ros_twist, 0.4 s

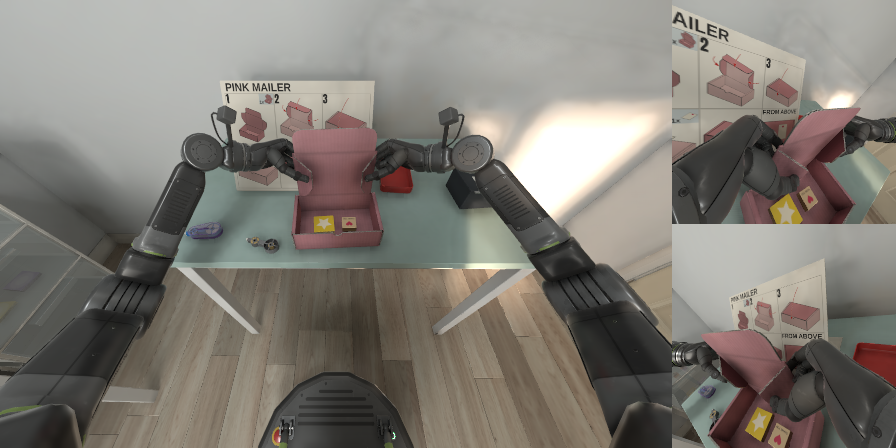R 600 -74 931, -18 85 -50, 98 21 0, 19, tips 14 20 124, 15 64 125, 6 43 73, -10 40 66, -21 39 59. L 600 68 932, -19 -85 -50, -98 22 0, 21, tips 14 -16 124, 16 -60 126, 6 -44 74, -10 -40 66, -21 -39 60. Base. Head 0 42. Camera 152 0 1269, 63 0 -77, 0 -100 0

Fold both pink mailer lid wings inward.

right_twist: {linear: {x: 0.006, y: 0.007, z: 0.000}, angular: {x: 0.00, y: 0.00, z: 0.00}}
right_gripper: {position: 0.000}
right_thumb: {thumb_x: -0.002, thumb_y: 0.004, thumb_z: -0.001}
right_index: {index_x: 0.001, index_y: -0.010, index_z: -0.003}
right_middle: {middle_x: 0.000, middle_y: 0.000, middle_z: -0.003}
right_ring: {ring_x: 0.000, ring_y: 0.001, ring_z: -0.006}
right_little: {little_x: 0.000, little_y: 0.000, little_z: -0.003}
left_twist: {linear: {x: 0.007, y: -0.005, z: 0.002}, angular: {x: 0.00, y: 0.00, z: 0.00}}
left_gripper: {position: 0.009}
left_thumb: {thumb_x: 0.001, thumb_y: -0.026, thumb_z: -0.004}
left_index: {index_x: 0.006, index_y: 0.026, index_z: -0.009}
left_middle: {middle_x: 0.000, middle_y: 0.000, middle_z: 0.000}
left_ring: {ring_x: 0.000, ring_y: 0.000, ring_z: 0.000}
left_little: {little_x: 0.000, little_y: 0.000, little_z: 0.000}
cmd_vel: {linear: {x: 0.000, y: 0.000}, angular: {z: 0.000}}
head: {pan: 0.00, tilt: 0.00}
